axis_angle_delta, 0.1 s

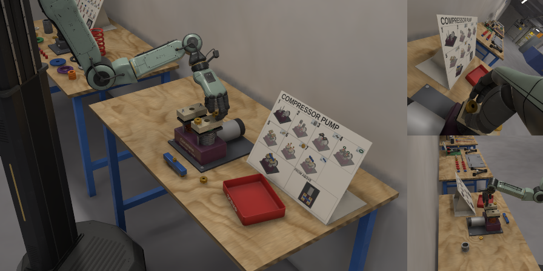R 566 209 190, 0 1 -100, 78 -63 0, 34, tips 19 29 149, 31 82 150, 8 83 149, -13 49 79. Base. Camera 1029 -1315 1103, -27 80 -54, 95 31 -1

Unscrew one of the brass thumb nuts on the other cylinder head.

position: 0.0 0.1 0.0; rotation: -0.03 0.02 -1.00 19.0; gripper: 3.0; thumb: 0.0 0.4 0.0; index: 0.0 -0.3 0.0; middle: 0.0 -0.3 0.0; ring: 0.0 0.0 0.0
base: 0.0 0.0 0.0
